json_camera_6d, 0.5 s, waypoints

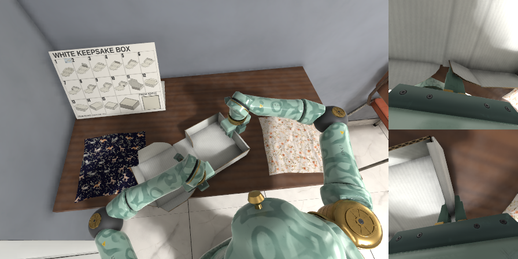R 162 19 838, 2 50 87, 85 -46 24, 9. L 31 197 738, 20 39 90, 83 -55 5, 0. Base. Camera 764, -2 -50 -87
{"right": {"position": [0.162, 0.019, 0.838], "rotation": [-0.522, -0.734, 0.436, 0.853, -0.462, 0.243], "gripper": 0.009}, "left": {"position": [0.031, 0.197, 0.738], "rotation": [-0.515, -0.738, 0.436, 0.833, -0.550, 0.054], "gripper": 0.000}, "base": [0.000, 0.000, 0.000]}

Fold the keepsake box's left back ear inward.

{"right": {"position": [0.163, 0.023, 0.847], "rotation": [-0.521, -0.730, 0.443, 0.853, -0.462, 0.243], "gripper": 0.007}, "left": {"position": [0.024, 0.171, 0.754], "rotation": [-0.517, -0.737, 0.435, 0.832, -0.552, 0.055], "gripper": 0.000}, "base": [0.000, 0.000, 0.000]}
